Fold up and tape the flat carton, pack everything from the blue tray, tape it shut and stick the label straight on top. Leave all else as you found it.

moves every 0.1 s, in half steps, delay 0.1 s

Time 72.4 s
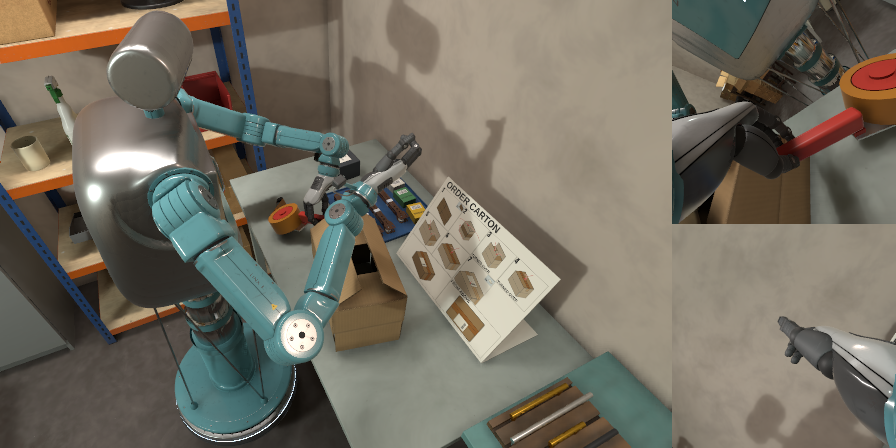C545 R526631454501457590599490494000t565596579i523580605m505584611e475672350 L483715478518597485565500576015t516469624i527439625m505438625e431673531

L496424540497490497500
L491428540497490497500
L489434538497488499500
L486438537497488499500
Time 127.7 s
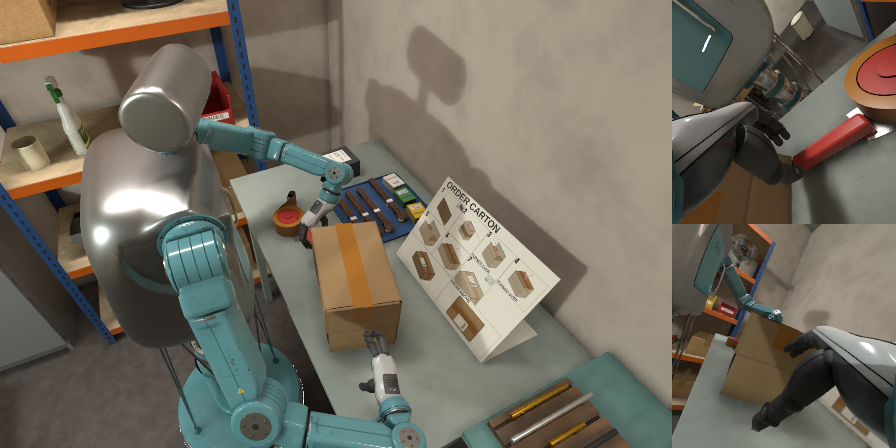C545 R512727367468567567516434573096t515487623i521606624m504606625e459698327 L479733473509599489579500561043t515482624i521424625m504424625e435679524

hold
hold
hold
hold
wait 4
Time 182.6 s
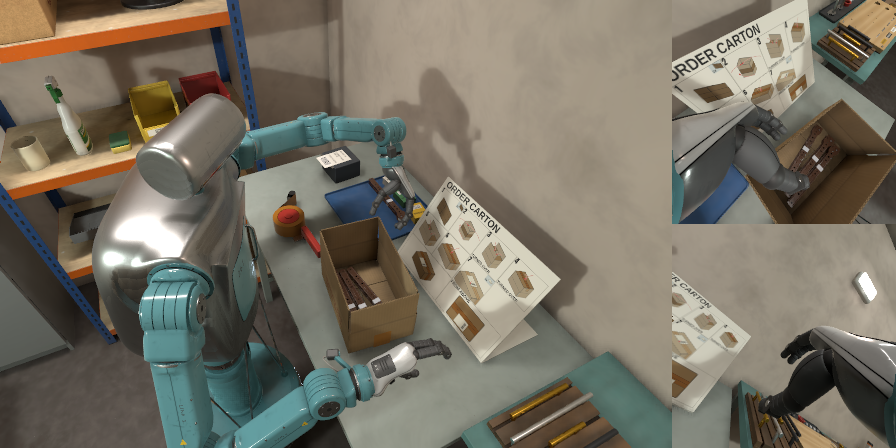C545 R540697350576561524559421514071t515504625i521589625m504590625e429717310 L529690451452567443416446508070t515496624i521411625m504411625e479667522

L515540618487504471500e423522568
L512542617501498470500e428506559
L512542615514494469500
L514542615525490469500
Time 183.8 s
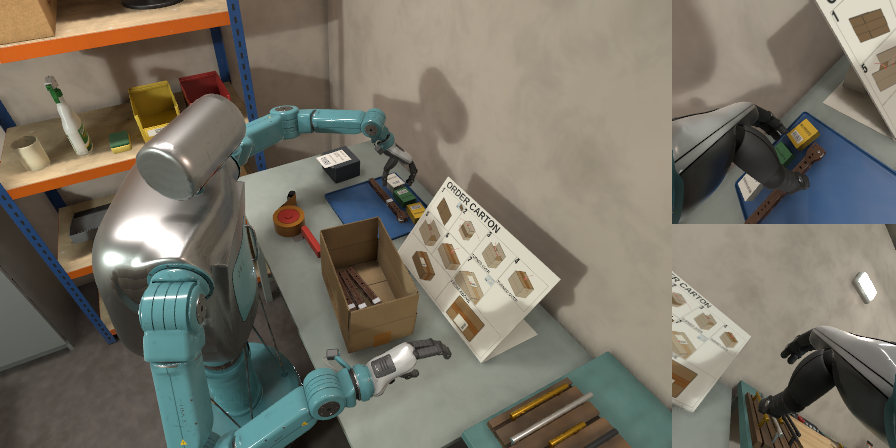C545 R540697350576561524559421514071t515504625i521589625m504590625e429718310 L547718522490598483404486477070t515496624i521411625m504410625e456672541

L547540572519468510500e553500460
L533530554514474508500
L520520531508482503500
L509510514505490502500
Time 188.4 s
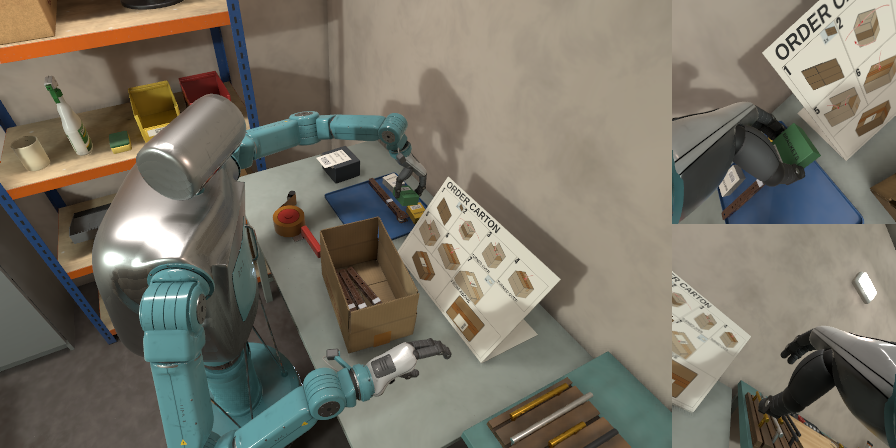C545 R540697350576561524559421514071t515504625i521589625m504590625e429718310 L549708492476594476408470473046t515484625i521423625m504422625e473670528

L479454393493506503500
L478456391495506504500
L477460389497506503500e538480449
L476462387499506503500
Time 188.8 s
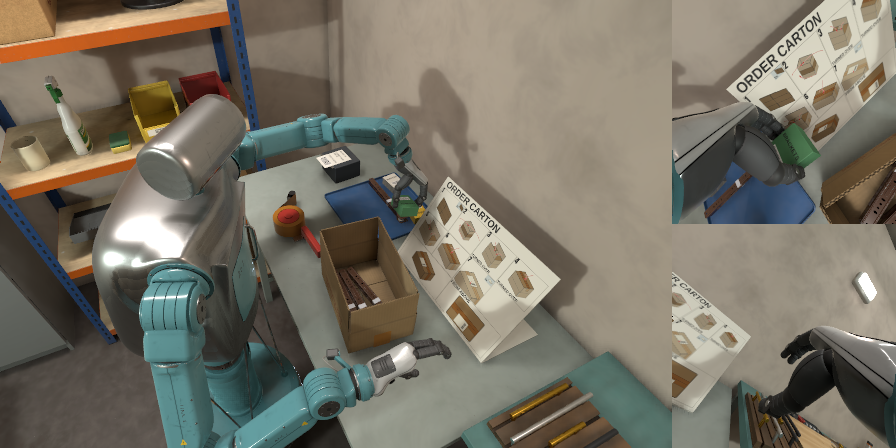C545 R540697350576561524559421514071t515504625i521589625m504590625e429718310 L544698469473592473408467478046t515484625i521423625m504422625e480668521

L473466388498506501500
L470472387499506498500
L466478389501506497500
L464484388501506497500
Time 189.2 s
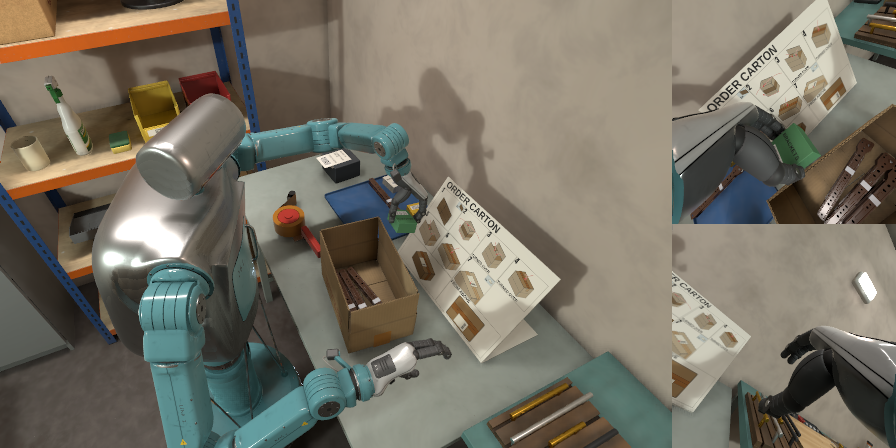C545 R540697350576561524559421514071t515504625i521589625m504590625e429717310 L538691445472592473407466482046t515484625i521423625m504422625e488665508

L457490388506504498500e526482422
L453498387513500499500e524466412
L450506391521496499500e519440403
L449512400526492496500e510424396
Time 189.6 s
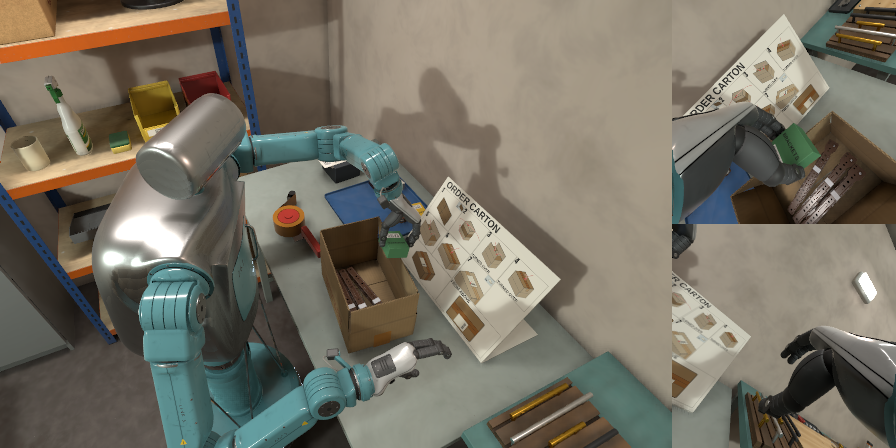C545 R540697350576561524559421514071t515504625i521589625m504590625e429717310 L530689422472594479407468483046t515484625i521423625m504422625e493660492

L460532428524492495500e502448416
L479562467e501500459
L495586493e502538495
L501592504e502548506
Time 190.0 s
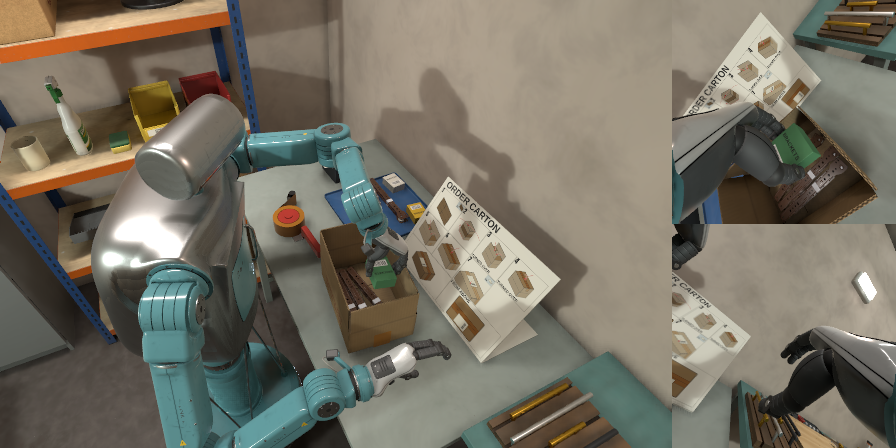C545 R540697349576561524559421514071t515504625i521589625m504590625e429717310 L522697406475597492407474474046t515484625i521423625m504423625e495652475

L500592500500500500500
L500592500
L500592500
L501592502
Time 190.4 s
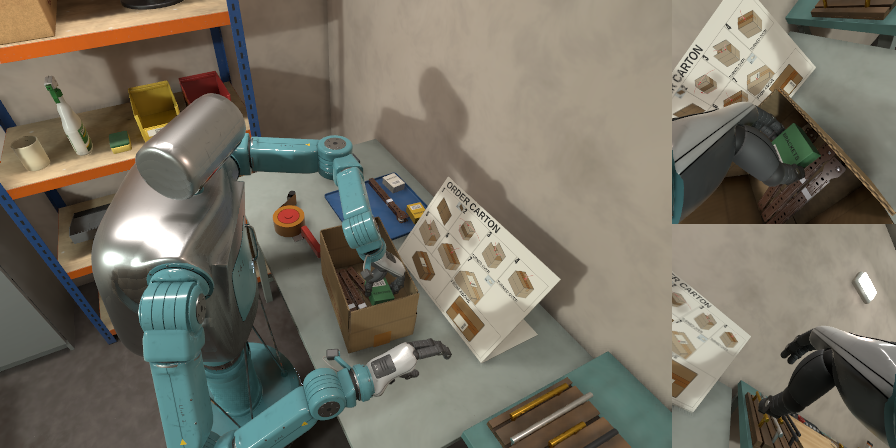C545 R540697350576561524559421514071t515504625i521589625m504590625e429717310 L522716407475596492407474474046t515484625i521423625m504422625e495662476

L498584501
L498572501
L500558500
L500546500
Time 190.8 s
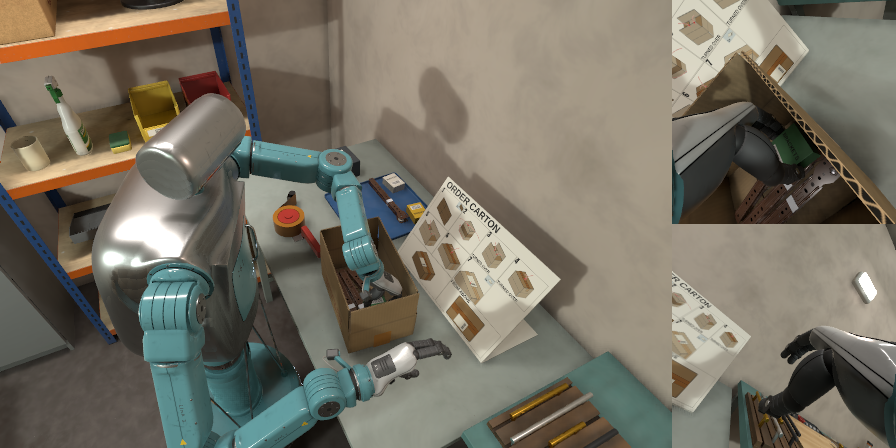C545 R540697350576561524559421514071t515504625i521589625m504590625e429717310 L522734407475596492407474474046t515484625i521423625m504422625e493672475

L500530500
L500514500
hold
hold
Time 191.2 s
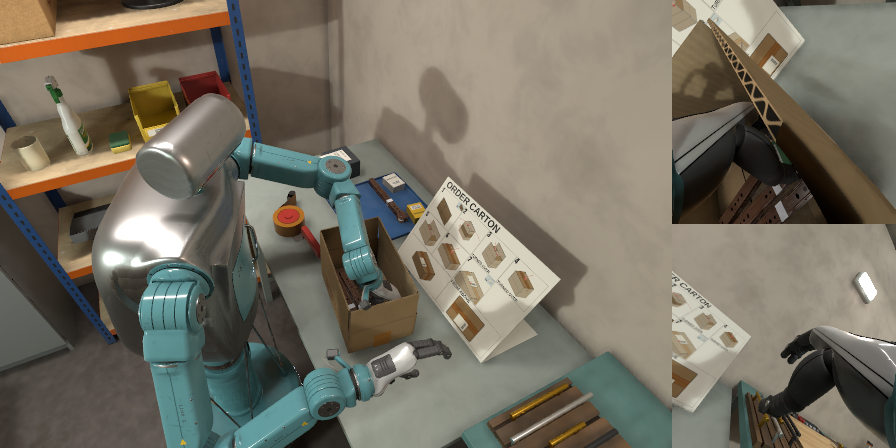C545 R540697350576561524559421514071t515504625i521589625m504590625e429717310 L522741407475596492407474474046t515484625i521423625m504422625e492676475

hold
L500500500t501478496i500515497m500508498
Lt500499500i500501500m500501500
Lt500501500i500499500m500499500
Lt500501500i500498500m500498500
Lt500501500i500498500m500498500
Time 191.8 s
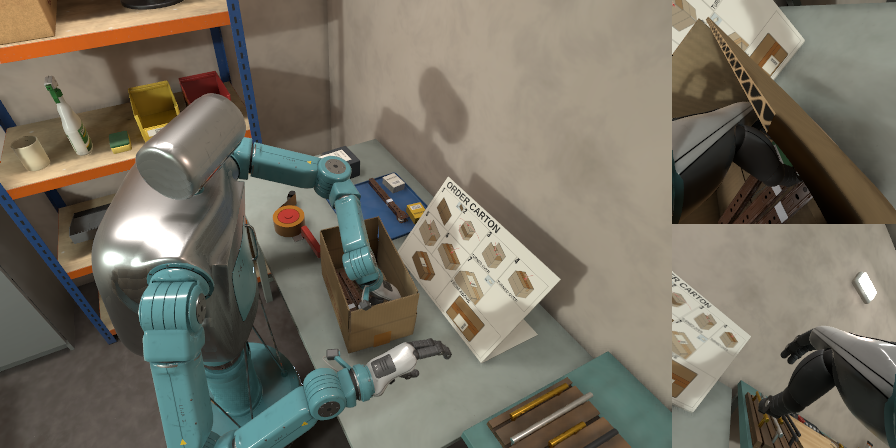C545 R540697350576561524559421514071t515504625i521589625m504590625e429717310 L522742407475596492407474474050t515487625i521422626m504421625e492677475

Lt500502500i500498500m500497500
L500472500i500497500
L500424500t500501499i500498500m500499500
L500390500t500496500i500503500m500502500
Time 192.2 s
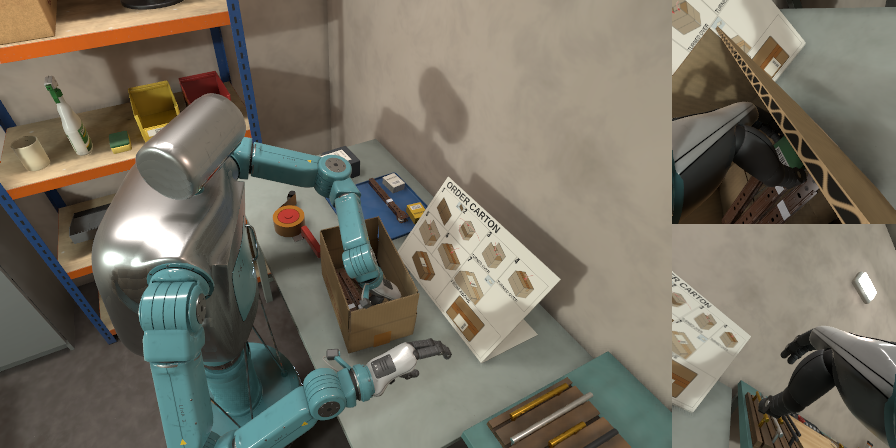C545 R540697350576561524559421514071t515504625i521589625m504590625e429717310 L522737407475596492407474474055t515489625i521419626m504418625e493676475

L500378500t500489499i500508499m501504499e510434505
L500378500t500496500i500502500m500501500e508432499
L500378500t500501500m500501500e505432496
L503394507498500505500t500498500i500504500m500504500
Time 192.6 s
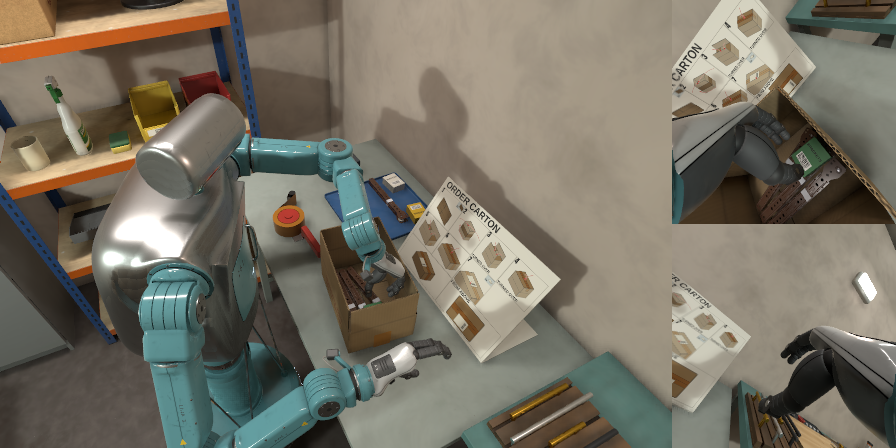C545 R540697350576561524559420514071t515504625i521589625m504590625e429717310 L522712407475597492407474474045t515482624i521423625m504421625e495663476

L509418518492498512500i500505500m500505500
L521442543478498521500i500505500m500505500
L535460570462498529500t500496500i500503500m500505500
L542474595453500529500t500493499i500505499m500502499
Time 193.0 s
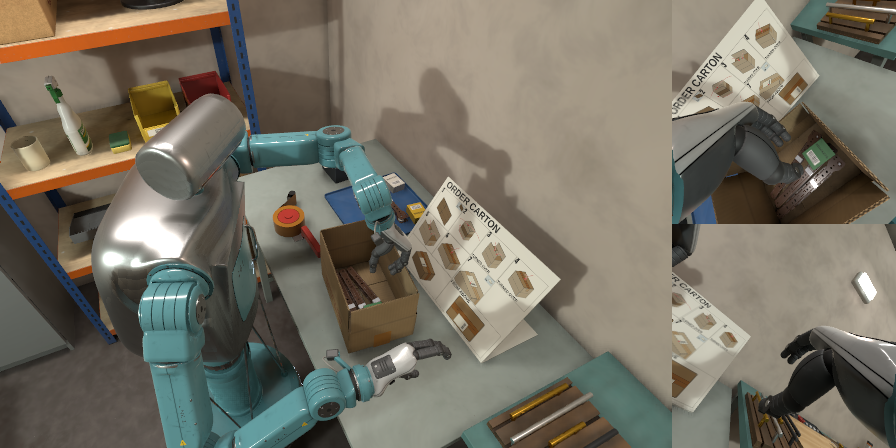C545 R540697349576561524559420514071t515504625i521589625m504590625e429717310 L524695412465592481411462477039t515480624i521427625m504426625e495656481

L542488610450504521500t500499500i500501500m500501500
L537500619452508510500t500496500i500504500m500502500
L529510622457508499500t501488497i500508498m500505499e445546615
L525520621465504492500t500501500i500499500m500501500e437540605
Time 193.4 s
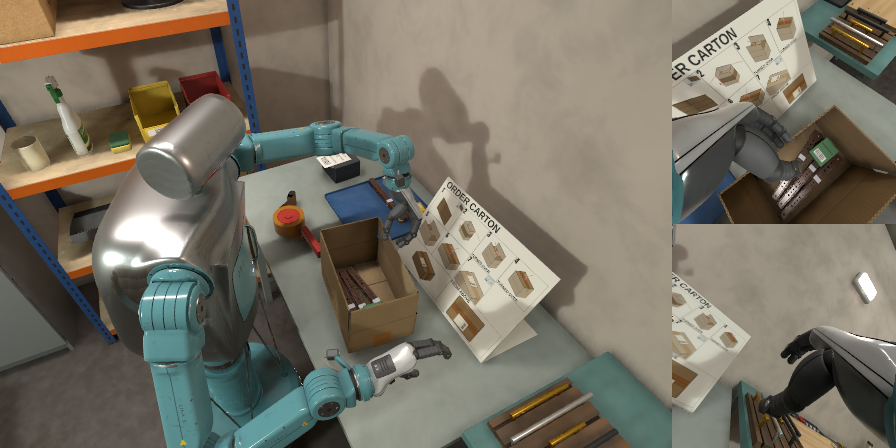C545 R540697350576561524559420514071t515504625i521589625m504590625e429717310 L532693435453575453416446497030t515475624i521431625m504429625e489665506

L518526620473502487500
L512532617482500481500
L508534617490498478500
L505538616498494477500
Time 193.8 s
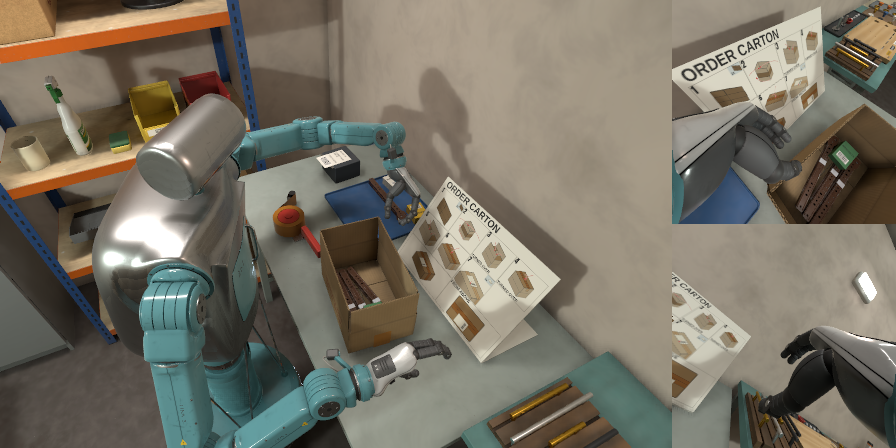C545 R540697350576561524559420514071t515504625i521589625m504590625e429717310 L536698459461571441410456507032t515477624i521429625m504429625e475673526

L502540613505492474500
L499542611512492476500
L499542610519490478500e433492544
L499540610524488478500e440486538
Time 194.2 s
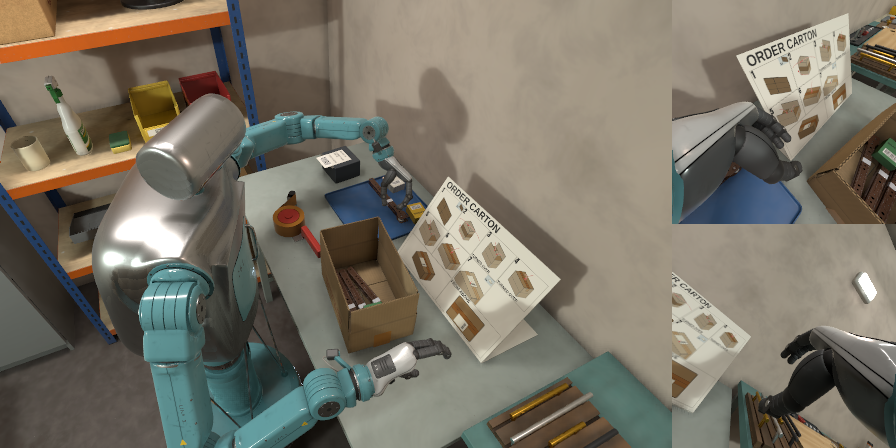C545 R540697350576561524559420514071t515504625i521589625m504590625e429717310 L537707483478579443404473500033t515477624i521429625m504429625e460675538

L499540610531486480500e444486532
L501540609534486483500e454484526
L504540607538484488500
L508540606540480493500
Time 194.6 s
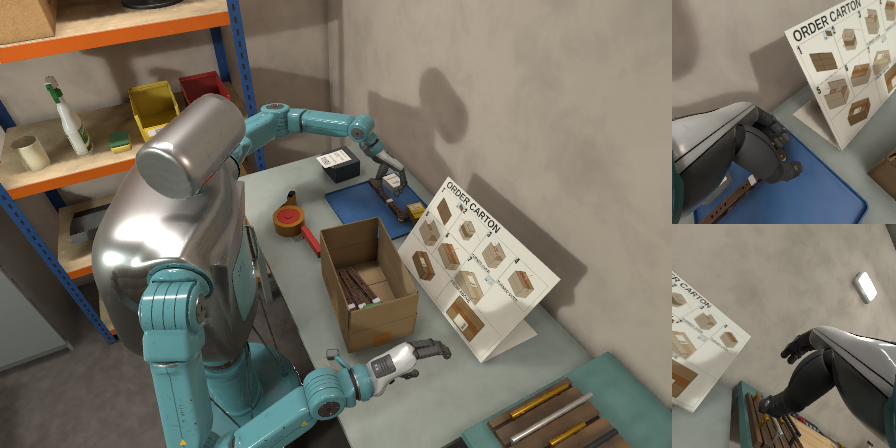C545 R540697350576561524559421514071t515504625i521589625m504590625e429717310 L538716507494592461402488486033t515477624i521429625m504429625e448672545

L512544605542476499500
L515540595540476500500
L513532580535476502500
L509520558527480503500
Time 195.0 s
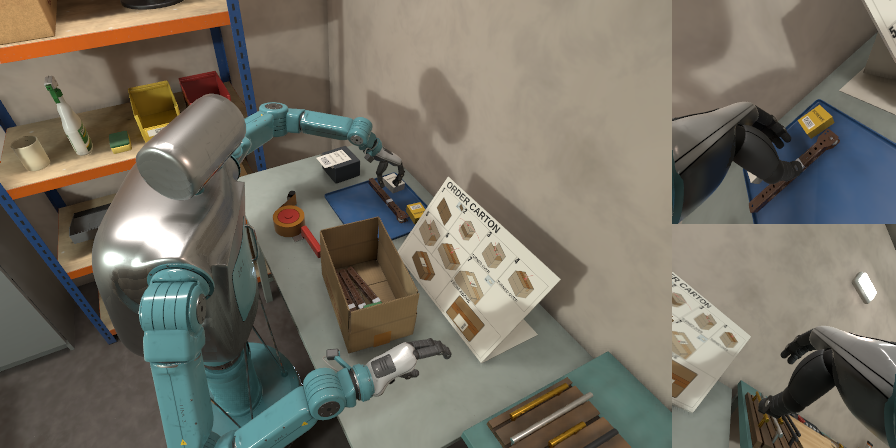C545 R540697350576561524559421514071t515504625i521589625m504590625e429718310 L540725529500599488405496468033t515477624i521429625m504429625e446672546

L507512536516488503500
L505506518509494501500
hold
hold
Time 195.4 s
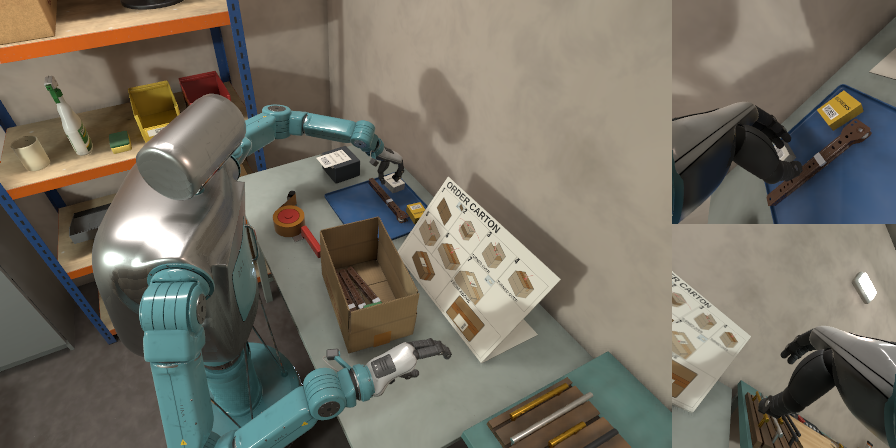C545 R540697350576561524559421514071t515504625i521589625m504590625e429718310 L541727537499600499408498460033t515477624i521429625m504429625e448674545

hold
L498538507500498500500
L497576514501496502500
L497586514501496502500
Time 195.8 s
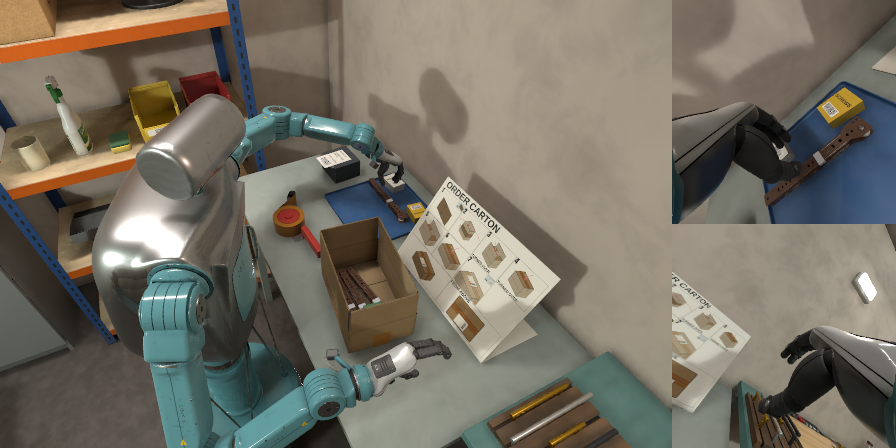C545 R540697350576561524559420514071t515504625i521589625m504590625e429717310 L541732537499600499409498459033t515477624i521429625m504429625e448674545

L498574507500496500500
L497562503
L499552503
L500532500
